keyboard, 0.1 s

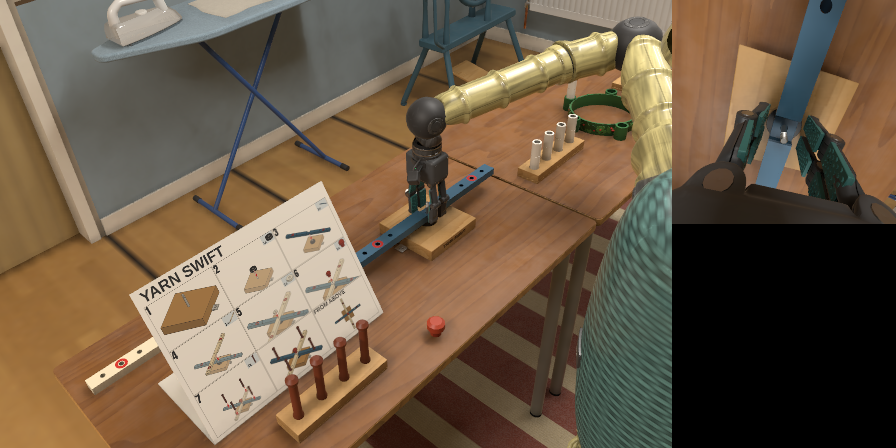R 133 891 1188, 0 100 0, -69 0 73, 47. Base. Camera 959, -5 61 79, 100 9 0

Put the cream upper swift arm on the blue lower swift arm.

> a3 r17
